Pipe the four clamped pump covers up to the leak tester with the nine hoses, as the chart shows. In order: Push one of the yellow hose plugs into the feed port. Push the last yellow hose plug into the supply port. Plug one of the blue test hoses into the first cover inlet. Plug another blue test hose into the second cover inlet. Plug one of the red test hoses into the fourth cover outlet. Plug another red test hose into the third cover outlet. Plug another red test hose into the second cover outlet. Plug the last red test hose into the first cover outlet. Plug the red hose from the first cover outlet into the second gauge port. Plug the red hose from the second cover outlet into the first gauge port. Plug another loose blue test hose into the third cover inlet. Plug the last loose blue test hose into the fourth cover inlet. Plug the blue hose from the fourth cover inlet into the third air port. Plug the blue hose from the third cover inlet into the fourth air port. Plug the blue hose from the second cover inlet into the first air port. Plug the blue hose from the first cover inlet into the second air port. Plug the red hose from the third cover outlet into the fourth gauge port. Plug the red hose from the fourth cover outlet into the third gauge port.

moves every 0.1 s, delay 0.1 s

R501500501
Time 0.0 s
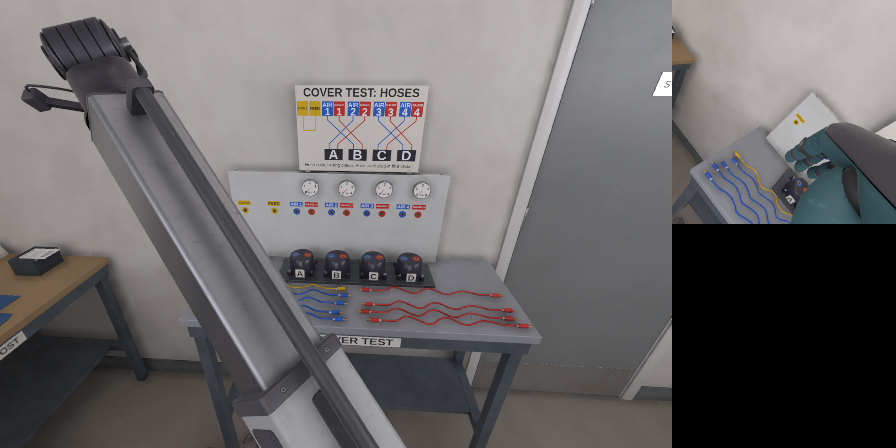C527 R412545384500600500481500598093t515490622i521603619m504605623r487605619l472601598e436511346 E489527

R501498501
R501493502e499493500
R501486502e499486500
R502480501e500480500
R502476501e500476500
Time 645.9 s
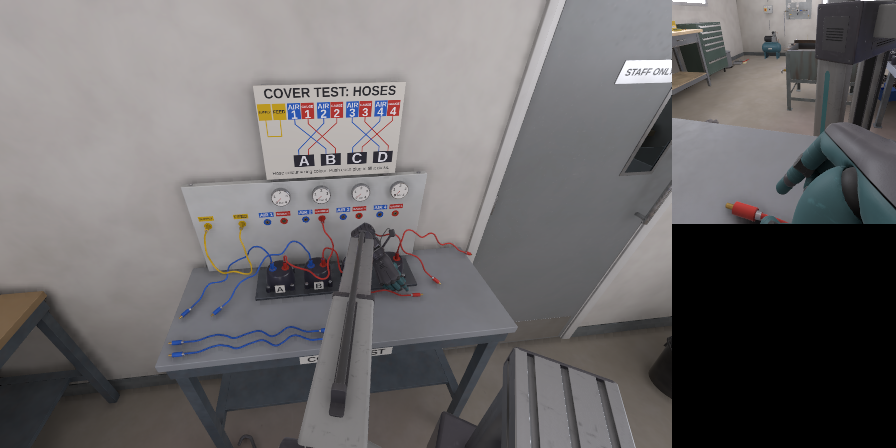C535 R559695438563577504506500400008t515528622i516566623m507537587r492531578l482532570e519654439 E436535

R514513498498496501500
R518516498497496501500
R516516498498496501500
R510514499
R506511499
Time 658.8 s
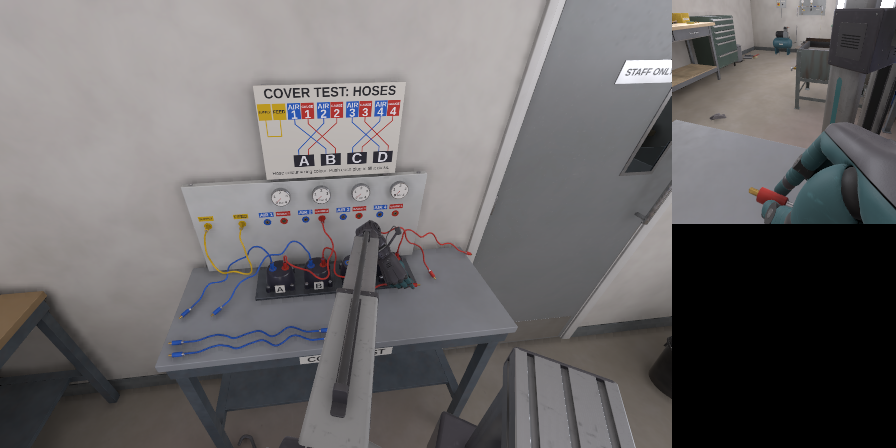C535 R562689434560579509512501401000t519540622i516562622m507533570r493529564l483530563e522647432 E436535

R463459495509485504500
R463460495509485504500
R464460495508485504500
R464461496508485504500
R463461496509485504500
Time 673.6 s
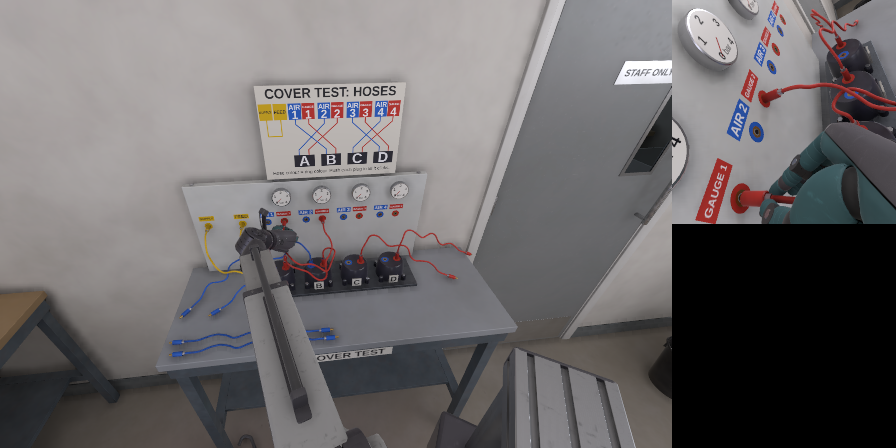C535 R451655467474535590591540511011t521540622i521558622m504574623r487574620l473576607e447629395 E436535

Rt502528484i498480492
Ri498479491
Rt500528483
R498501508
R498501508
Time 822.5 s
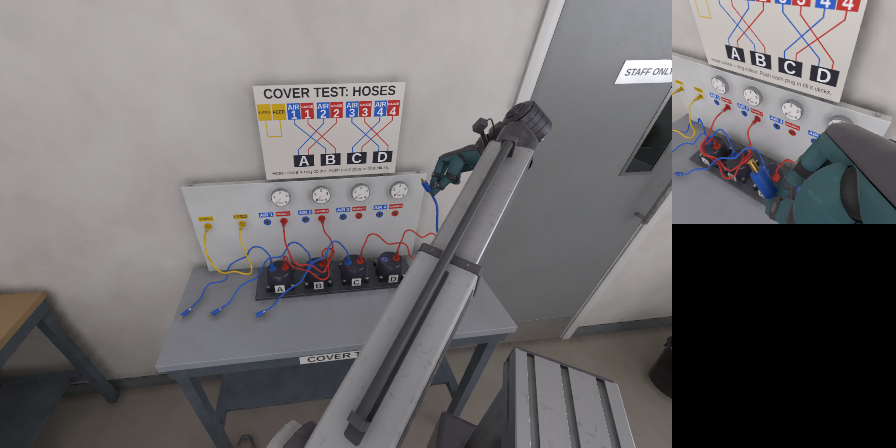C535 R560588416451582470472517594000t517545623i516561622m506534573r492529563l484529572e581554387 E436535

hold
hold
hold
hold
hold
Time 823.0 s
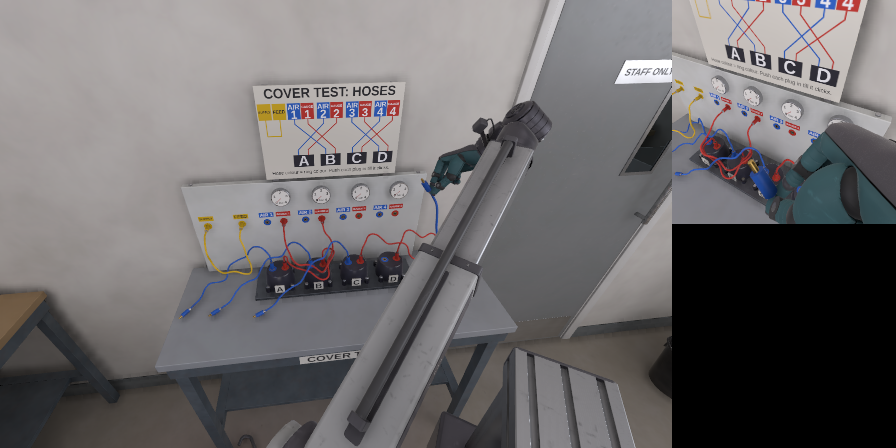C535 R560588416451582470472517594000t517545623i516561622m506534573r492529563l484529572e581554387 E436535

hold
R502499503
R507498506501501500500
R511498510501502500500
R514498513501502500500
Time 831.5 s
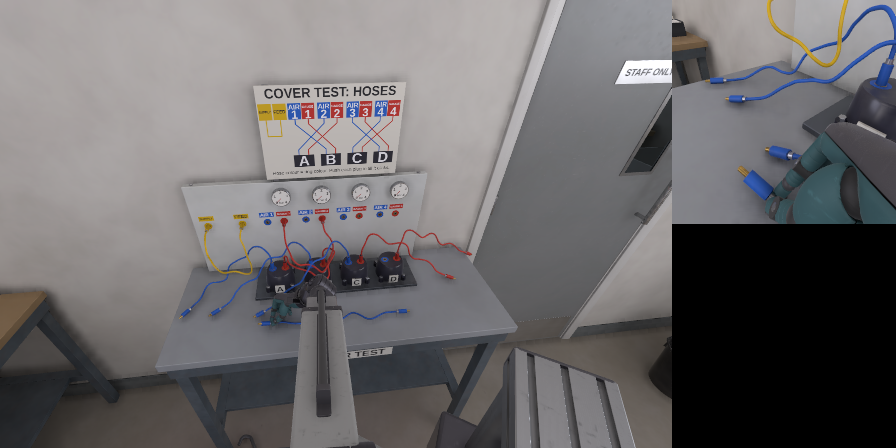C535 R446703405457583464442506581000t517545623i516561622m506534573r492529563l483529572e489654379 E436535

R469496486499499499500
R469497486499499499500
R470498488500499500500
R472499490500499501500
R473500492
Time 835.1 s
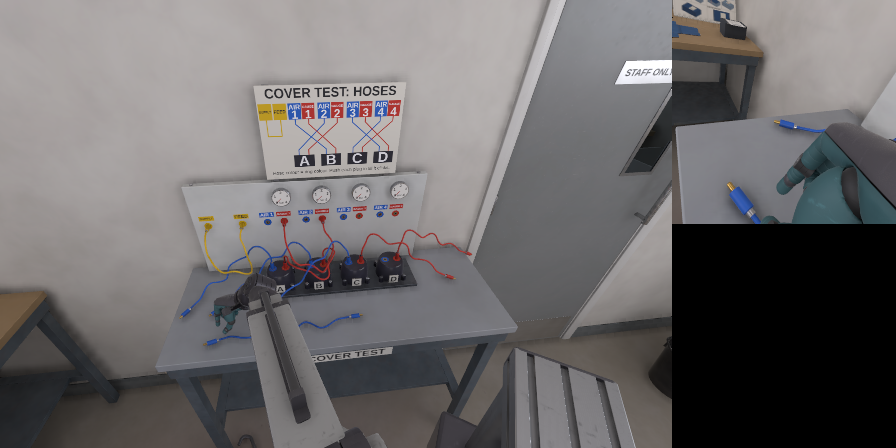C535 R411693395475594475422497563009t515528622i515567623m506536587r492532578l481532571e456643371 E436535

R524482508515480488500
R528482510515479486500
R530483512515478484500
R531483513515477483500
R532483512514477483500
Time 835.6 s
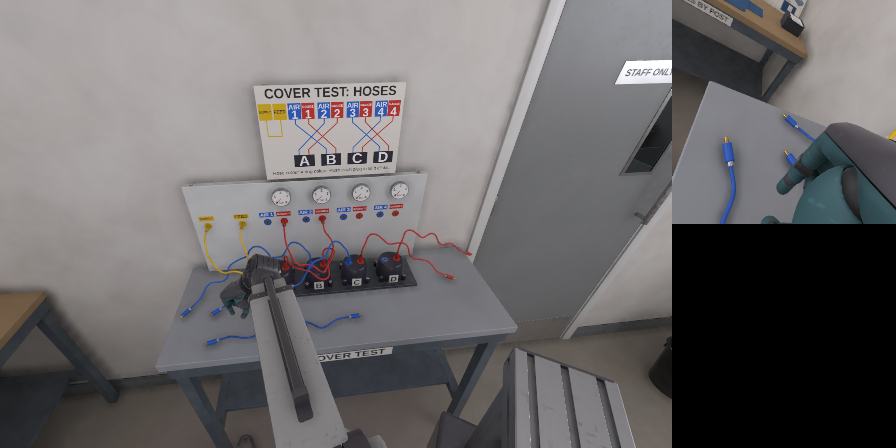C535 R423685399500600495406501535009t515528622i515567623m506536587r492532578l481532571e460631373 E436535

R534483511512477482500
R536485510510477481500
R539491506507476480500
R542497502504476480500
R545500500501477479500
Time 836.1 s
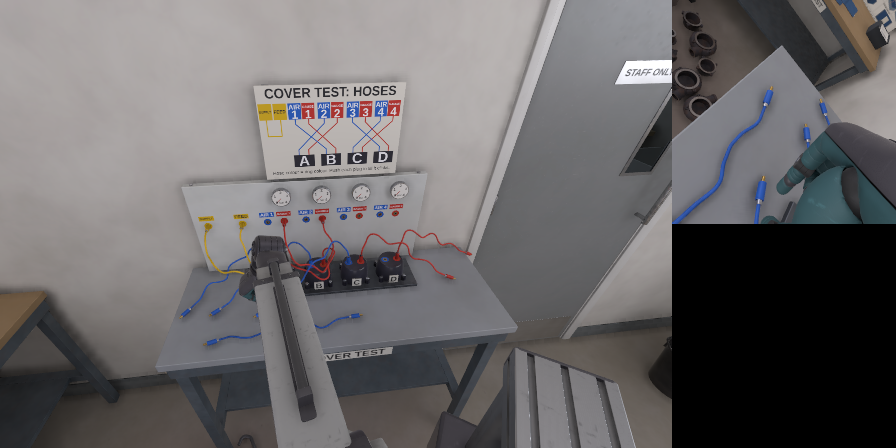C535 R442676406527594523404528496009t515528622i515567623m506536587r492532578l481532571e464620376 E436535

R547502498498477479500
R549503496496476479500
R550503495493476479500
R550503497490477480500
R551502500488478481500
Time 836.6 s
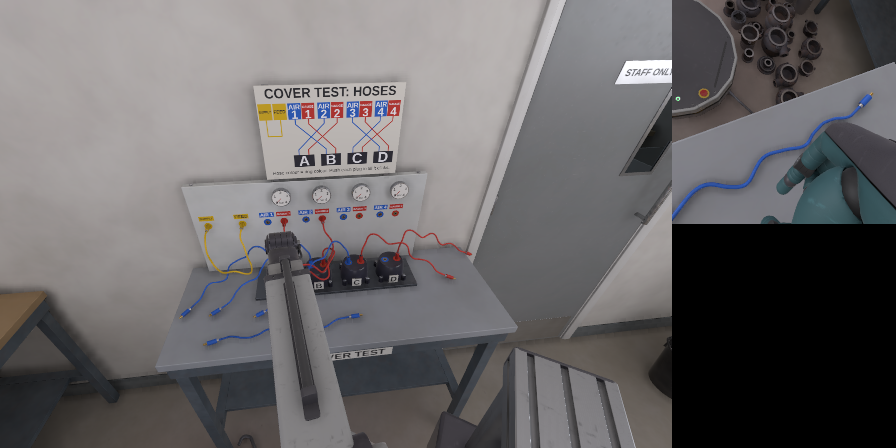C535 R471676405545580539434560454009t515528622i515567623m506536587r492532578l481532571e470620377 E436535

R551502503485479482500
R550502504482480482500
R545506506480481484500
R537510508478482486500
R523518509477483489500
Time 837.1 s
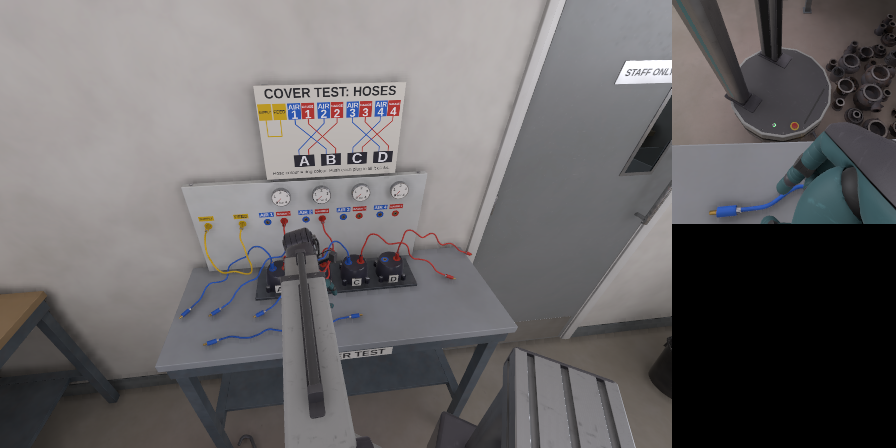C535 R497677406553576537478555420009t515528622i515567623m506536587r492532578l481532571e478624387 E436535

R508526510477484491500
R500530510478485492500
R497530510479487494500
R498524508483490495500
R498516506488493497500
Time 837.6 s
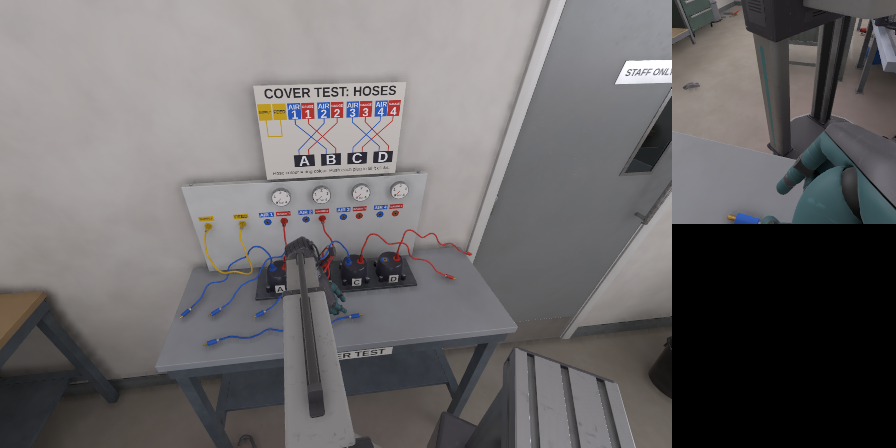C535 R504688410556579523508523403009t515528622i515567623m506536587r492532578l481532571e474642403 E436535

R498508502494497499500
hold
R499500500500500500500
hold
R500501501500500499500
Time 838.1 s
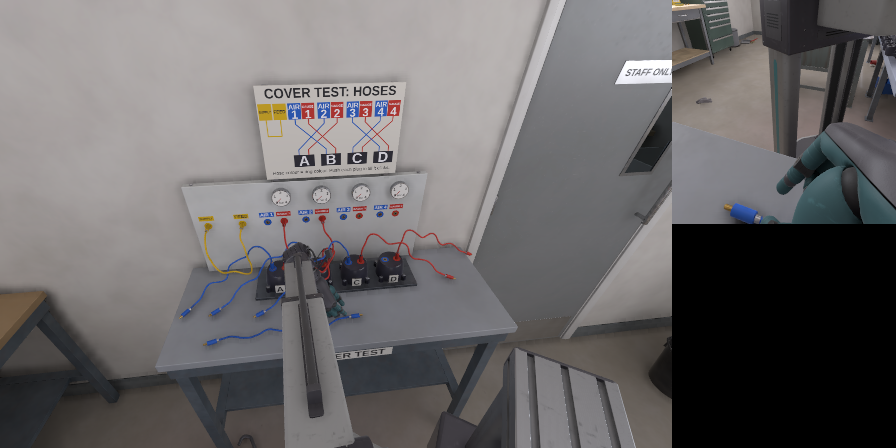C535 R503694411557581516517508402009t515528622i515567623m506536587r492532578l481532571e472649406 E436535

R504506502499500498500
R509512503497500496500
R512516504496499495500
R513518504496499494500
R511516504496500495500
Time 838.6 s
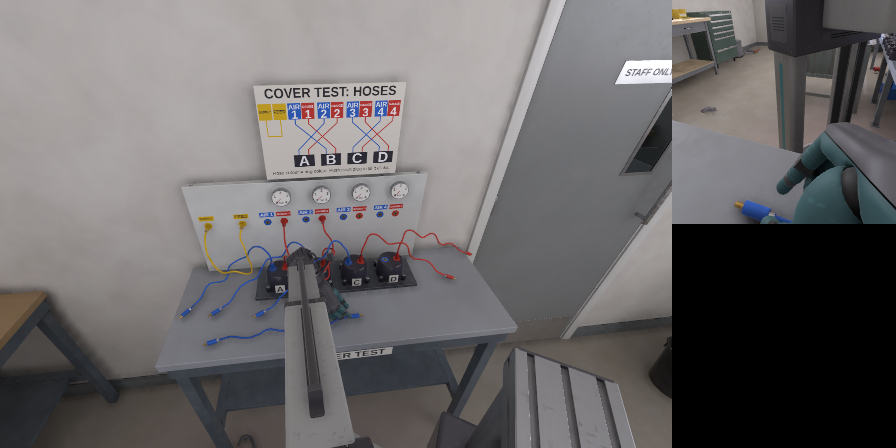C535 R508700413561578513518503402009t515528622i515567623m506536587r492532578l481532571e473655409 E436535

R507514502497501497500
R504511501498501499500
R503509501499501500500
R501505501499501500500
hold
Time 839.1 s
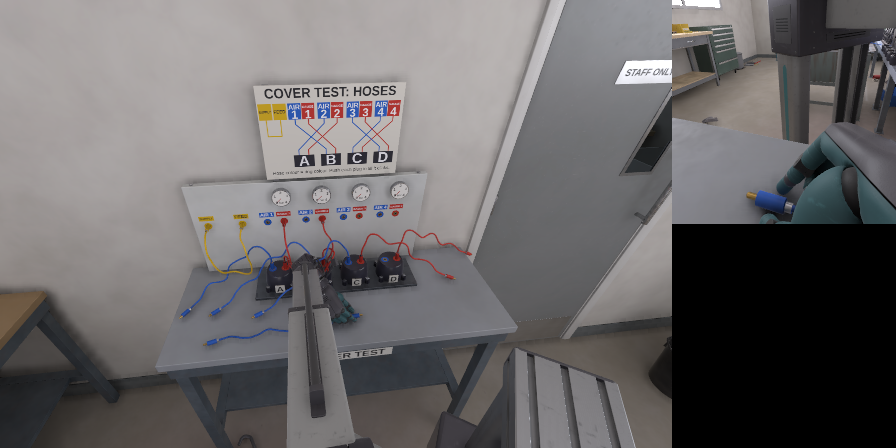C535 R512706414565576509516498401008t516529622i515567623m506536587r492532578l481532571e476663412 E436535

Rt497499501
Rt496499501
Rt496500501i500497500
R499502500500500499500t497503500i501494499
R499502500500500498500t497504500
Rt497505500
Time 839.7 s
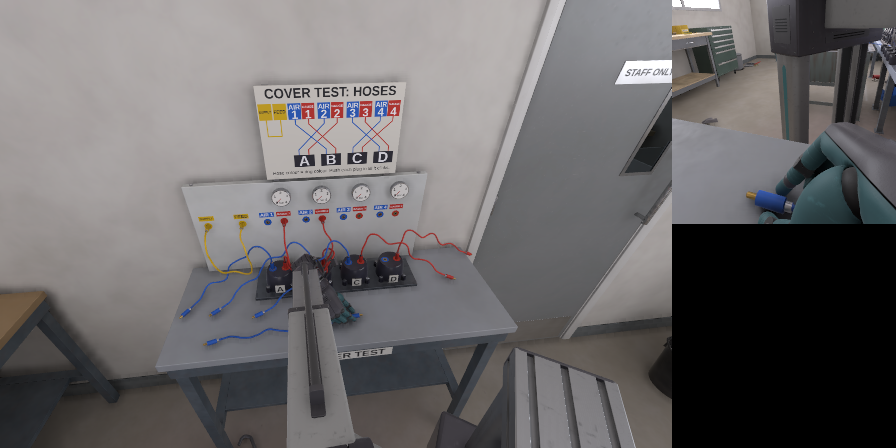C535 R512706414565575509516498401005t518530622i516563622m506536587r492532578l481532571e476664413 E436535

Ri500501500
Rt497505500i500503501
R499502500i499503501
Rt496505499
Rt496505500i500498500
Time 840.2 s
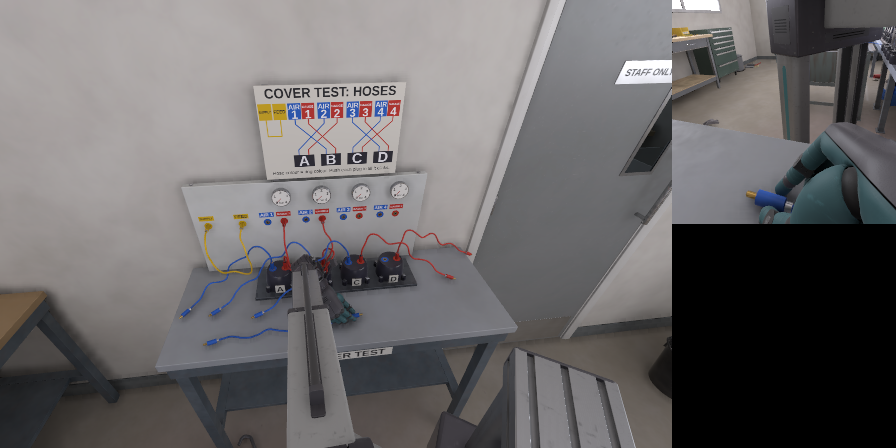C535 R512706414566575509516498401000t519535622i516564623m506536587r492532578l481532571e475664413 E436535

R500502500i501496499
Rt496504500i501495499
Rt496505498i500495499m500500499r500500499l501500499
Rt498513494i502486497m500499496r500499496l501500497
Rt499521489i504477493m500498496l502499496
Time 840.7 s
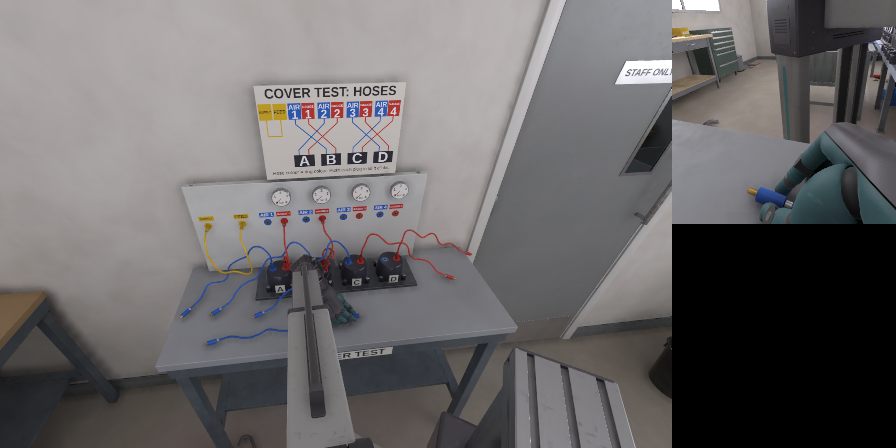C535 R512706414566575509516498401000t519538623i516563622m506536587r492532578l482532571e475664413 E436535

Rt499523488i504476492m500498496r500499496
Rt499524488i504476491m500498496r500499496l502500496
Rt499523489m500498496r500499496l502499496
Rm500499496r500499496
Rm500499496r500499496l501499496
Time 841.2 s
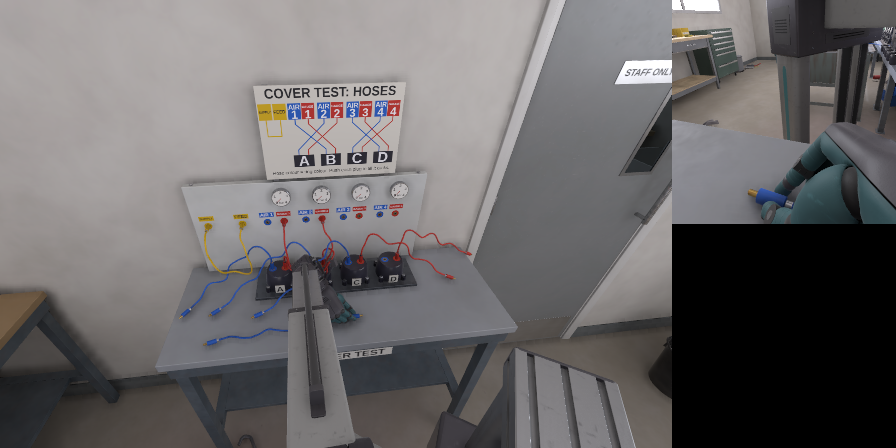C535 R512706414566575509516497401000t519539622i516561622m506533580r492530572l483531564e475664413 E436535

R498499500m500499496r500499496l501499496
R499495500501499500500m500499496r500499496
R499491500502499500500t499520491i504480494m500499496r500499496l501500497
R499490500502499501500t498513495i502487497m500499496r500499496
R499494500t498511496i502489497m500499496r500500496
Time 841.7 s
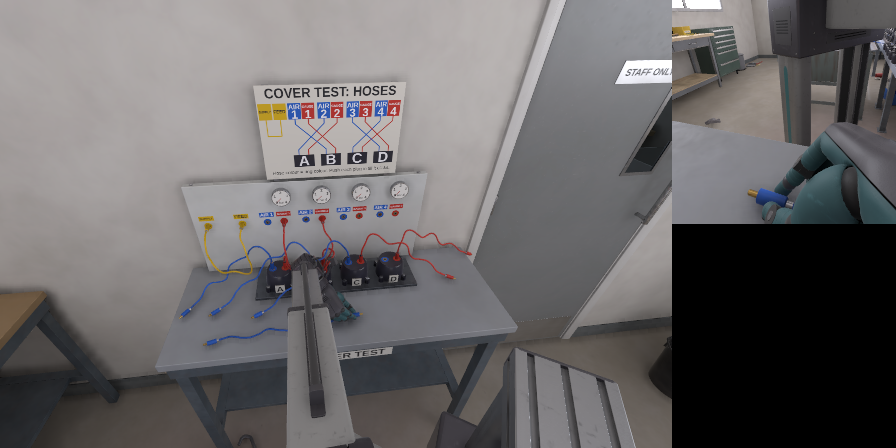C535 R512704413566575510517499401000t518539622i517561622m507532574r492528567l483530559e475662412 E436535

R499498500m501500497l500501499
Rl500501499
Rm500501498r499500497
R499499500t501515494i502487496m500501499r499501498
R499498500t502522490i503479493m500501501l501500501
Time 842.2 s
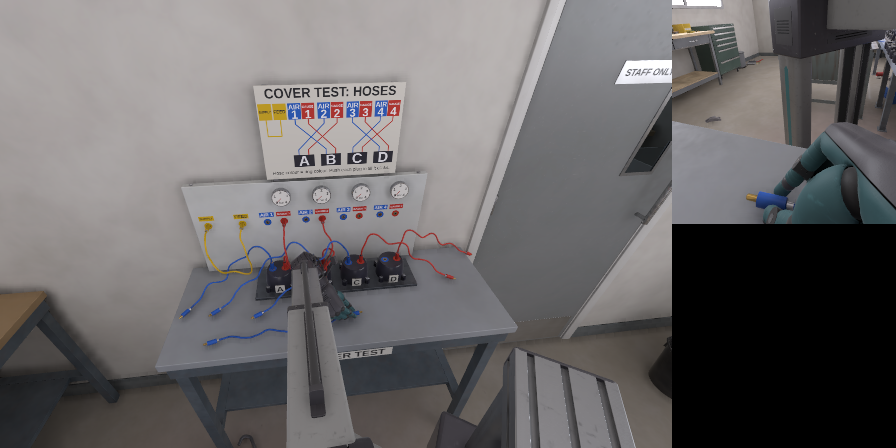C535 R512703414565575511517500402000t516538622i516561622m507532570r492528564l483531557e475661411 E436535

R499496500t503525487i504476491m500500501
R499495500i504476491r500500499l501500501
R499495500501499500500t502525488m500500499
R499495500i504475491
R499495500
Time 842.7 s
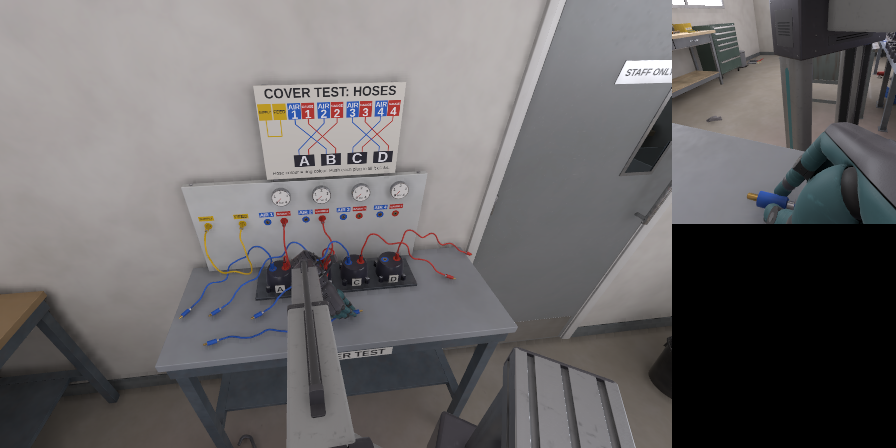C535 R512701414565575512518500402000t516539622i516561622m507533571r492529564l483531557e475659411 E436535

hold
hold
hold
Rt507525488
hold
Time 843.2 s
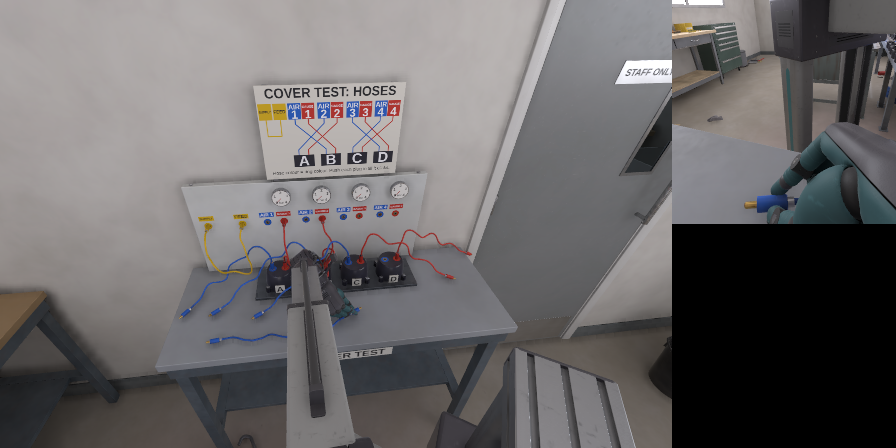C535 R512700414565575512518500402000t513539622i520560622m507533570r492529564l483531557e475658411 E436535

Rl502499507
hold
Rl502499507
Rl502500507
Rl502500507
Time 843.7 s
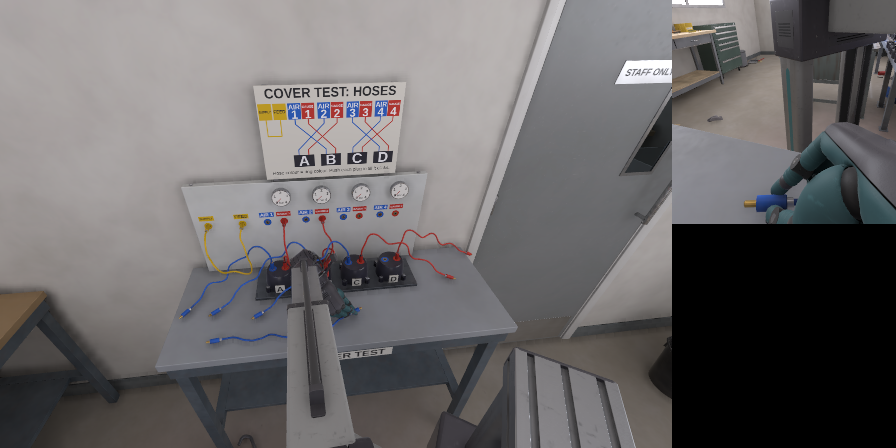C535 R512700414565575512518500402000t514539622i520560622m507533570r493529566l483529562e475658411 E436535

Rt506525487l502500507
hold
hold
hold
hold
R501489501503501502500
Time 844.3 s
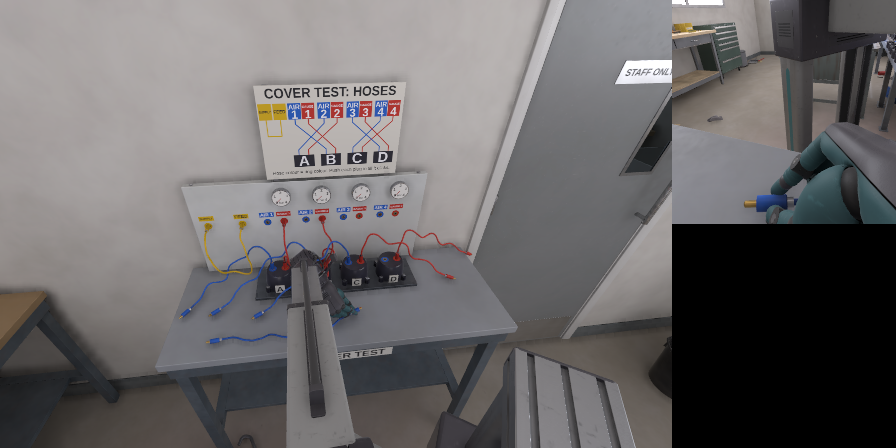C535 R512700414565575512518500402000t514539622i520560622m507533570r492529563l483528569e475658411 E436535

R504478502506503504500
R511474504509506508500
R518476507511510512500
R522477509513512515500
R523478509513513516500
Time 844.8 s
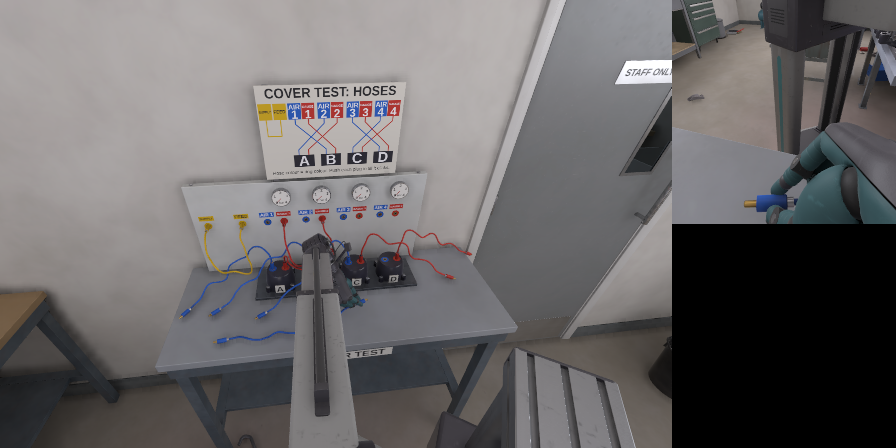C535 R518690416555582517506517402000t514539622i520560622m507533570r492529563l483528569e484644410 E436535

R523479509513513516500
R524481509514514515500
R525483509513514515500
R527485510513514515500
R529486511513514515500
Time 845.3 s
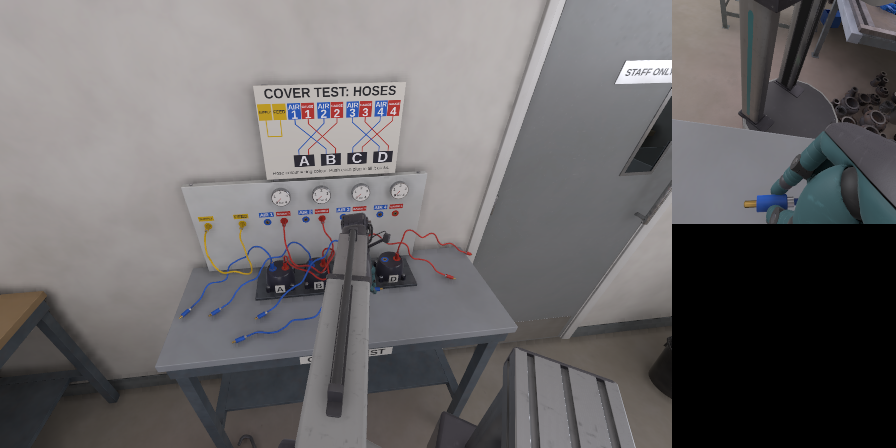C535 R530680421536590526474537411000t514539622i520560622m507533570r492529563l483528569e510626410 E436535

R529487510512515515500
R529488510512515515500
R529488511513515515500
R530488511513515515500
R530488510512514515500
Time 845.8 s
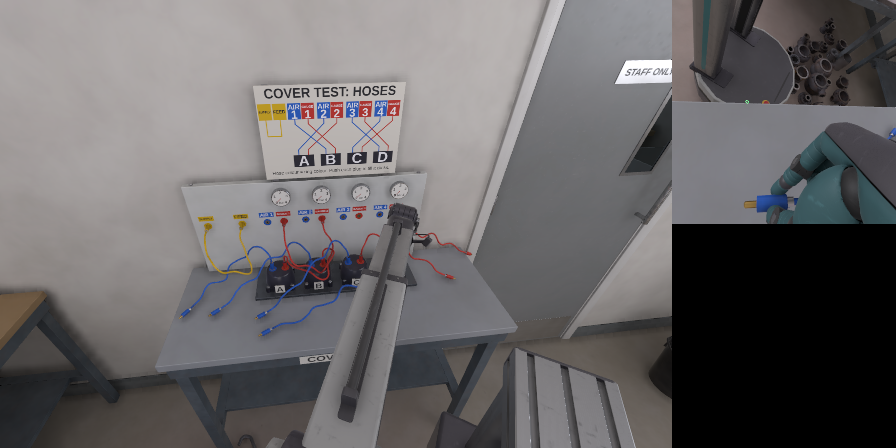C535 R544674427521590538443543430000t514539622i520560622m507533570r492529563l483528569e538617406 E436535

R529488511512514515500
R524489514513514516500
R511491521512513517500
R498493528512511518500
R488496533511509520500
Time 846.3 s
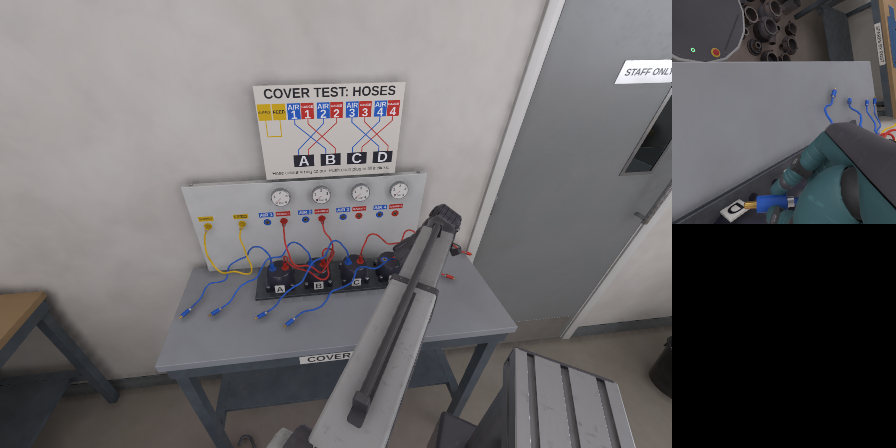C535 R556668437505583555414532459000t513539622i520560622m507533570r492529563l483528569e562616401 E436535

R483497535511508521500
R481498536510507521500
R481498534509507521500
R485503528507507520500
R488507521504507517500
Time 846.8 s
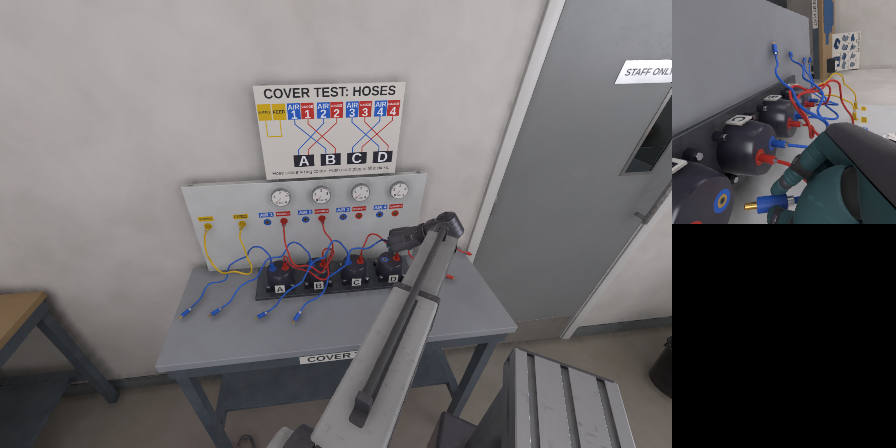C535 R548666456485571569403503476000t513539622i520560622m507533570r492529563l483528569e569625408 E436535

R492513515502506515500
R495516511502505514500
R497516507501505512500
R498514505500504509500
R498508503500503505500
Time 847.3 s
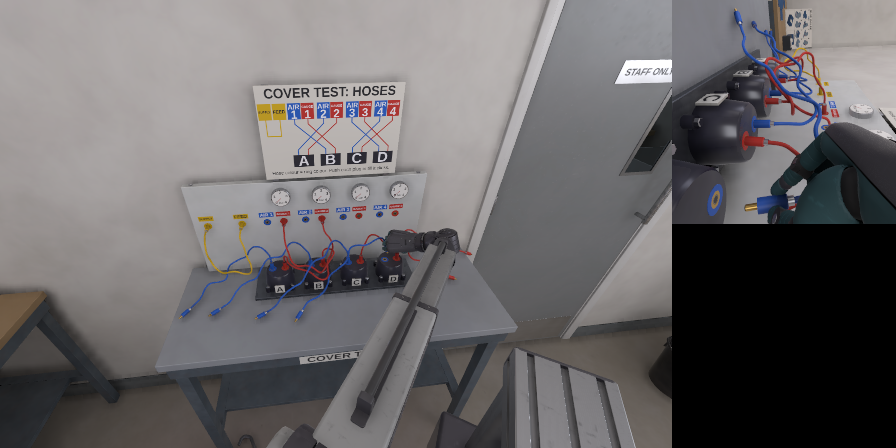C535 R545672462476564573403480486000t512539621i520560622m507533570r492529563l483528569e572640411 E436535

hold
hold
hold
hold
hold
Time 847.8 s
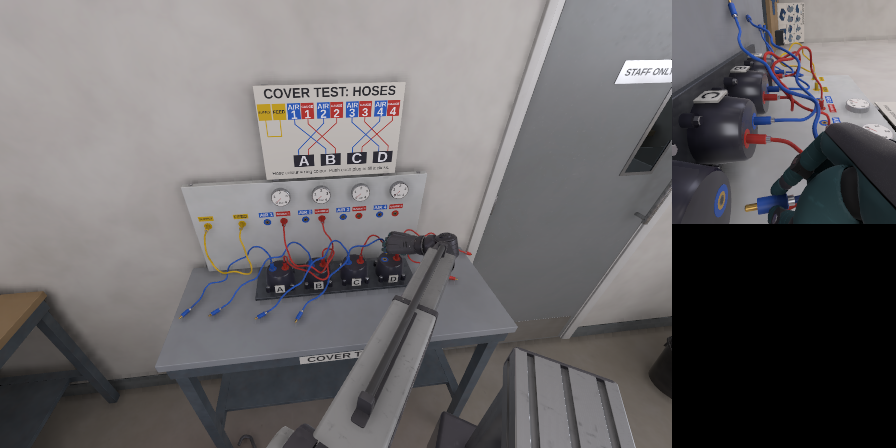C535 R545674463475563573404476489000t512539621i520560622m507533570r492529563l483528569e572643411 E436535

R498499499
hold
hold
R499499500
hold
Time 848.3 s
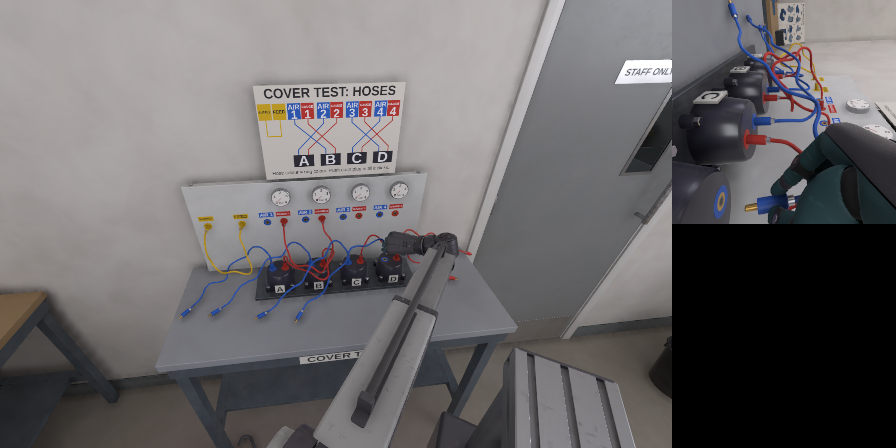C535 R545674463475563573404476488000t512539621i520560622m507533570r492529563l483528569e572643410 E436535

hold
hold
hold
hold
hold
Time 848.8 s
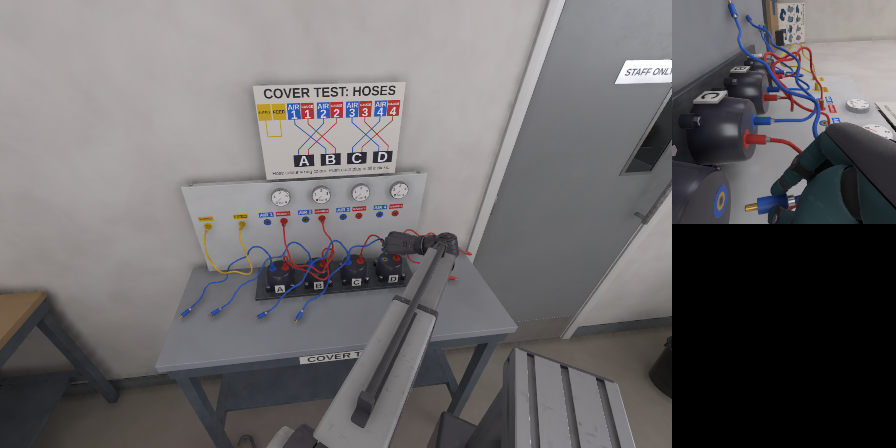C535 R545674463475563573404476488000t512539621i520560622m507533570r492529563l483528569e572643410 E436535

R499500499500500502500
R499500499500500504500
R500500500500500505500
R500500500499500506500
R500501499499500506500
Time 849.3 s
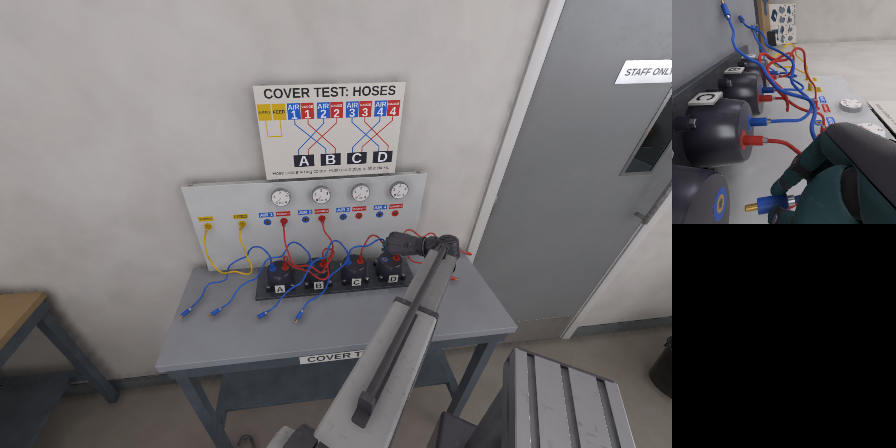C535 R545675463472562573405470488000t512539621i520560622m507533570r492529563l483528569e573645410 E436535

R500501499500500506500
R500502499500500505500
R499501500499500505500
R499501500499500505500
R500501500500500505500
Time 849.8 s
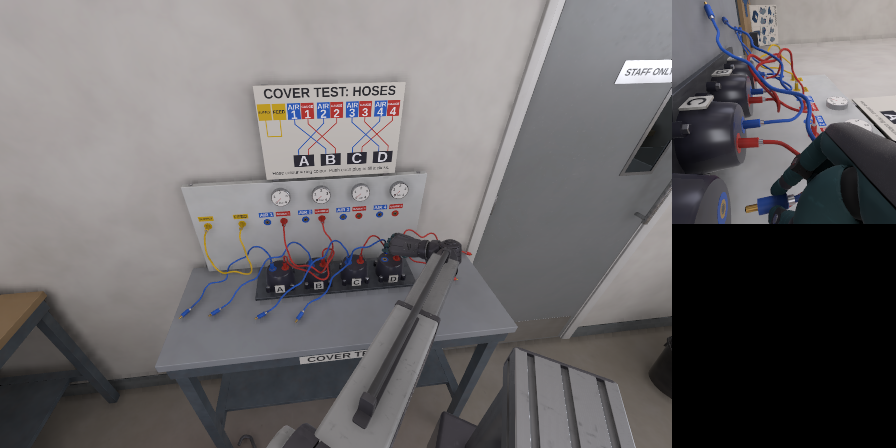C535 R546675463466560573408462489000t512539621i520560622m507533570r492529563l483528569e576649411 E436535

R500501499500500505500
R499500499500500505500
R499500499
R499500500500500501500
hold
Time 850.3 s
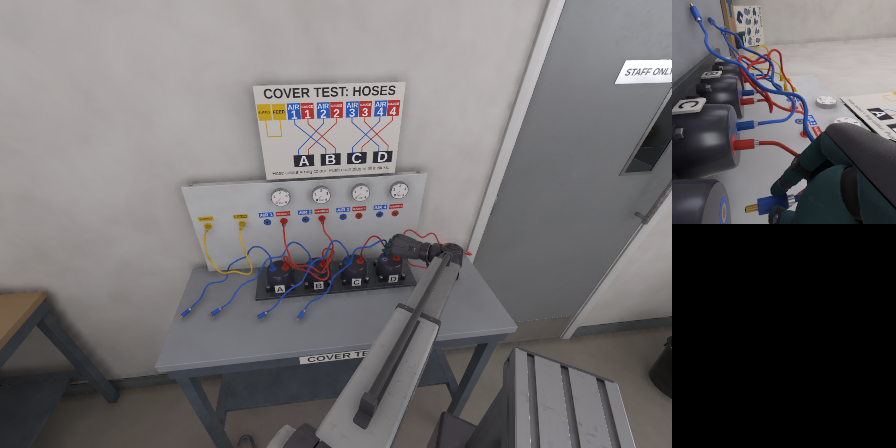C535 R546676463461557573412454489000t512539621i520560622m507533570r492529563l483528569e577652411 E436535

hold
hold
hold
hold
hold
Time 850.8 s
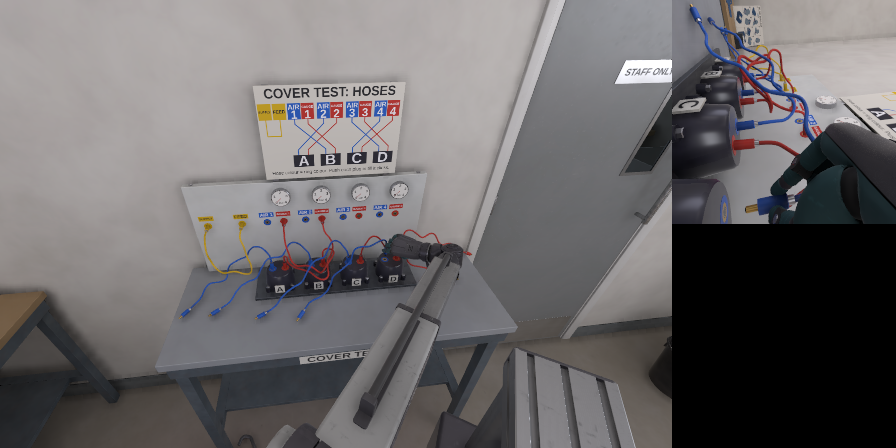C535 R546676463461557572412454489000t512539621i520560622m507533570r492529563l483528569e578652411 E436535

hold
hold
hold
hold
hold
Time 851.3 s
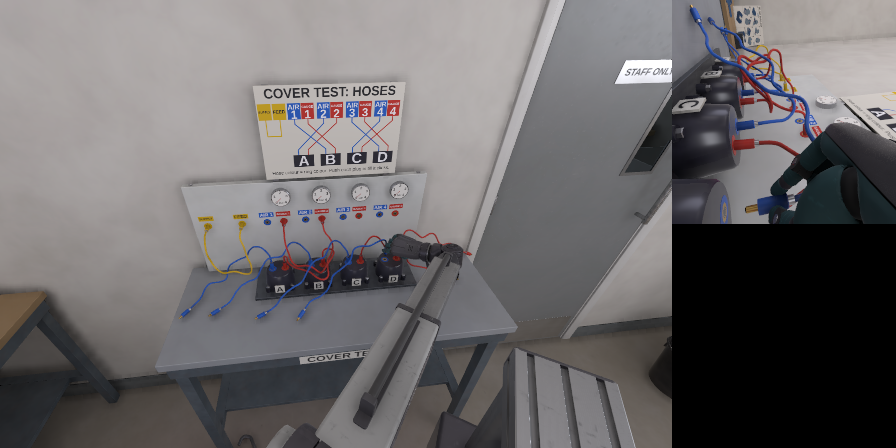C535 R546676463461557572412454489000t512540621i520560622m507533570r492529563l483528569e578652411 E436535

hold
hold
hold
hold
hold
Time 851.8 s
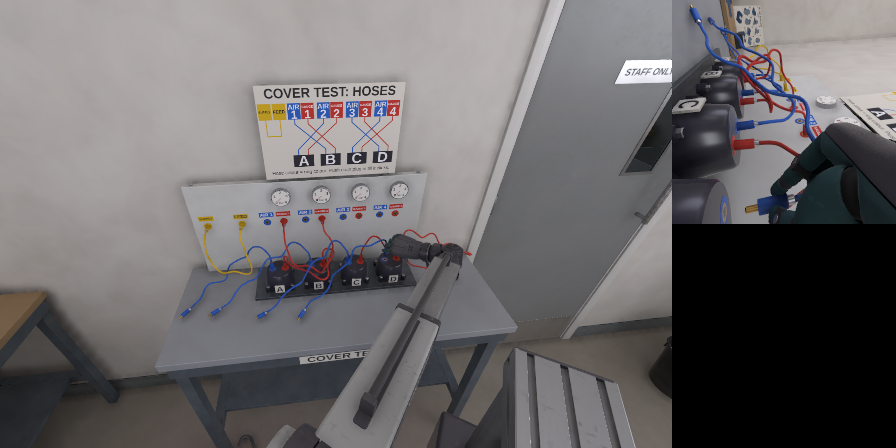C535 R546676463461557572412454489000t512540621i520560622m507533570r492529563l483528569e578652411 E436535

hold
hold
hold
R499504500498500500500
R499508500496500501500
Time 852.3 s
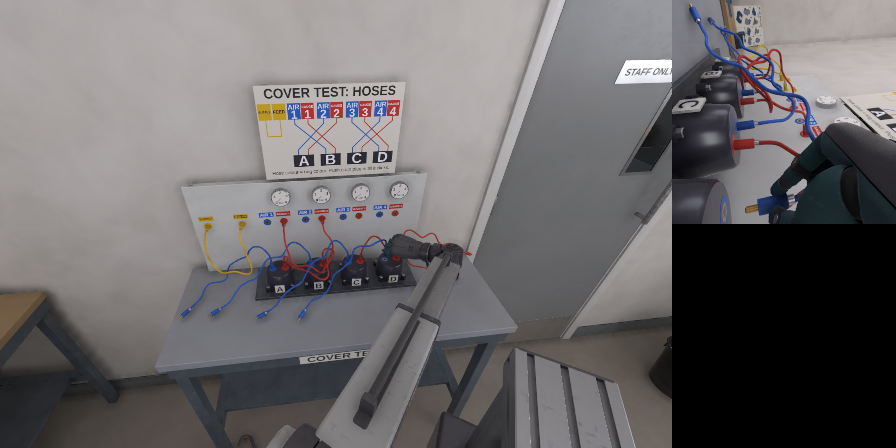C535 R546676463461557572412454489000t512540621i520560622m507533570r492529563l483528569e578652411 E436535

R499509500496500501500
R499509500497500500500
R499507500
R498505500499500500500
R498503500
